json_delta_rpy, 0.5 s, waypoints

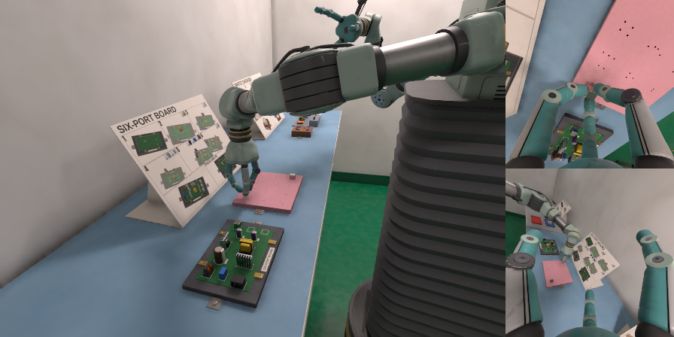R 445 -148 440, 43 90 -7, 90 -43 -6, 142, tips 0 -82 147, 71 41 147, -71 41 147. L 579 252 46, 0 0 -100, -39 -92 0, 12, tips 0 15 146, 11 -6 145, -12 -8 147. Base. Camera 242 839 420, 42 -80 -42, -90 -44 -6

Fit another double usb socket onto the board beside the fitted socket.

{"right": {"position": {"x": 0.0, "y": -0.1, "z": 0.0}, "rotation": {"roll": -0.1, "pitch": 0.0, "yaw": 0.0}, "thumb": {"thumb_x": 0.0, "thumb_y": 0.1, "thumb_z": 0.0}}, "left": {"position": {"x": -8.7, "y": 13.5, "z": 34.1}, "rotation": {"roll": 0.0, "pitch": 0.0, "yaw": 17.9}, "grip": 0.00, "thumb": {"thumb_x": 0.0, "thumb_y": -6.2, "thumb_z": -2.7}, "index": {"index_x": -1.9, "index_y": 1.2, "index_z": -1.1}, "middle": {"middle_x": 5.7, "middle_y": 7.5, "middle_z": -3.5}}, "base": {"forward": 0.0, "left": -0.1, "turn_left": 0.0}}
